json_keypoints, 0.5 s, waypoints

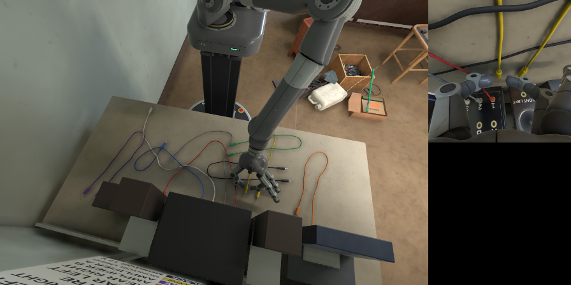R 599 251 21, 58 2 -81, 13 98 12, 22, tips 0 -24 158, 30 124 157, 0 22 160, -30 125 157. Base. Camera 817 158 863, -42 -10 -90, -22 98 0
{"arm": {"points": [529.3, 248.8, 118.3, 596.1, 230.4, 18.1, 601.7, 271.9, 23.1], "thumb": [0.0, -23.6, 158.0], "index": [30.3, 124.5, 156.6], "middle": [0.0, 21.9, 160.2], "ring": [-30.3, 124.7, 156.7]}, "base": [0.0, 0.0, 0.000]}

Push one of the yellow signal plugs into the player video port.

{"arm": {"points": [529.4, 248.3, 107.8, 596.3, 230.2, 7.6, 601.9, 271.9, 12.8], "thumb": [0.0, -24.3, 158.4], "middle": [0.0, 22.4, 160.4], "ring": [-30.3, 125.4, 156.9]}, "base": [0.1, 0.0, 0.000]}
